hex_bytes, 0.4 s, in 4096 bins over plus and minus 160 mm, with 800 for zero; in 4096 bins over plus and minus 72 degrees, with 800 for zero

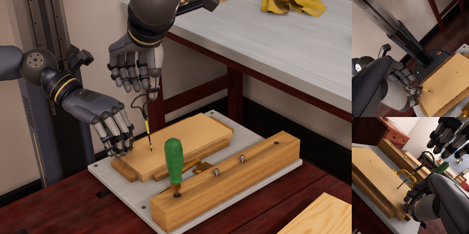R -138 581 879, 33 92 -21, 77 -39 -50, 0, tips 16 40 124, 21 56 125, 4 56 125, -12 57 121, -28 58 110. L -80 456 875, 0 100 0, 45 0 -89, 30, tips 15 -24 124, 21 -69 126, 4 -69 125, -13 -70 122, -28 -71 109. Base. Camera 617, -3 51 86, 100 6 0

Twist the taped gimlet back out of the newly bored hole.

800800800800800800D717F77F07FF8008008008008008008008008008008008008047FD7FC8057F7806B18800800800800800800800800800800800800800800800800800800
